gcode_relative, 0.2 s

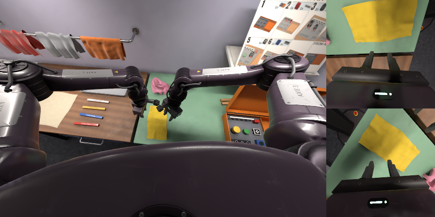R 382 -62 107, -9 19 -98, 84 54 2, 40. L 420 85 112, 1 3 -100, -94 34 0, 40. Base. Head -6 62. Camera 120 -6 709, 47 -5 -88, -10 -99 0

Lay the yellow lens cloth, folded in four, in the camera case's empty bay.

T1 G91 G1 X3.3 Y7.8 Z-3.8 A0.6 B0.6 C-13.2 S39.9
T2 G91 G1 X-5.2 Y-4.0 Z-6.0 A1.7 B-0.4 C4.8 S39.8
